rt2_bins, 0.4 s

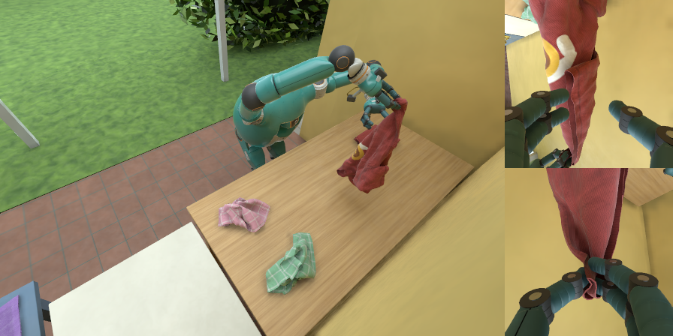R 618 -57 1331, 67 54 -50, -64 77 -2, 0, tips 0 -4 146, 12 7 148, -12 4 147. L 544 102 1123, 69 -71 -14, 72 69 3, 42, tips 0 30 145, 12 -29 147, -12 -29 147. Base. Camera 853 -808 1763, -51 40 -76, 60 80 2

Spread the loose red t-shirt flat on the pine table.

0 133 126 128 128 128 101 255 128 128 128 128 128 128 128 128 128 134 113 112 108 115 137 170 128 128 128 128 128 128 128 128 128 128 128 128
